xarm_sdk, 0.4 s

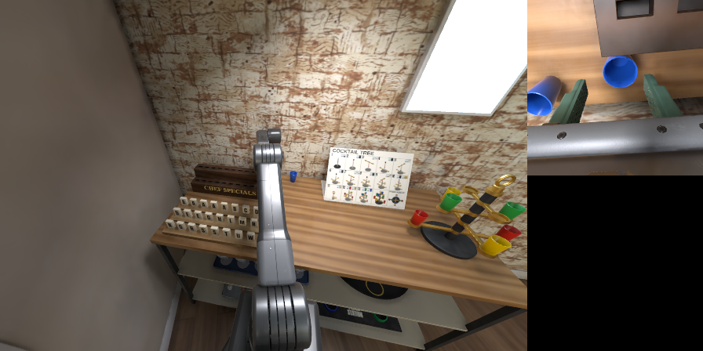R 824 88 886, 3 -1 -100, 3 100 -1, 65. Base. Head 9 36. Camera -79 14 1487, 80 12 -58, 15 -99 0
arm.set_servo_cartesian([823.8, 87.8, 885.5, -179.6, 2.0, 178.2])
arm.set_gripper_position(504)
base.move(0.0, 0.0, 0.0)
head.move(8.5, 35.5)

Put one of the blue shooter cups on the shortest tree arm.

arm.set_servo_cartesian([823.8, 90.2, 881.5, -179.9, 1.9, 178.3])
